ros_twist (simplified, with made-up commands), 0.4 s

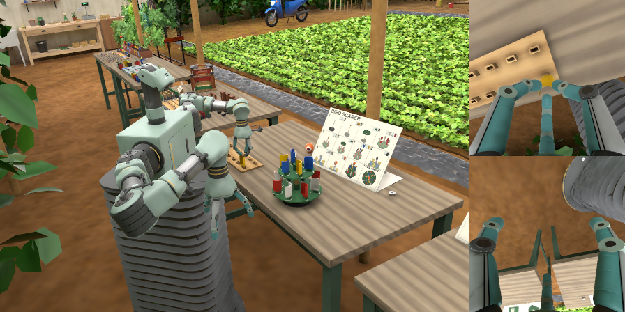R 368 -290 278, 1 0 -100, -1 100 0, 142, tips 0 -82 147, 71 41 147, -71 41 147. L 167 540 100, 0 0 -100, 82 -57 0, 20, tips 0 18 146, 16 -9 146, -15 -9 146. Base. Camera 762 -1210 942, -32 85 -42, 95 31 -9

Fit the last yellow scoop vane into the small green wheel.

right_twist: {linear: {x: 0.000, y: 0.000, z: 0.000}, angular: {x: 0.00, y: 0.00, z: 0.00}}
right_gripper: {position: 0.142}
right_thumb: {thumb_x: 0.000, thumb_y: 0.000, thumb_z: 0.000}
right_index: {index_x: 0.000, index_y: 0.000, index_z: 0.000}
right_middle: {middle_x: 0.000, middle_y: 0.000, middle_z: 0.000}
left_twist: {linear: {x: -0.001, y: -0.001, z: -0.062}, angular: {x: 0.00, y: 0.00, z: 0.00}}
left_gripper: {position: 0.011}
left_thumb: {thumb_x: 0.000, thumb_y: -0.010, thumb_z: 0.000}
left_index: {index_x: -0.010, index_y: 0.005, index_z: 0.000}
left_middle: {middle_x: 0.009, middle_y: 0.004, middle_z: 0.001}
cmd_vel: {linear: {x: 0.000, y: 0.000}, angular: {z: 0.000}}
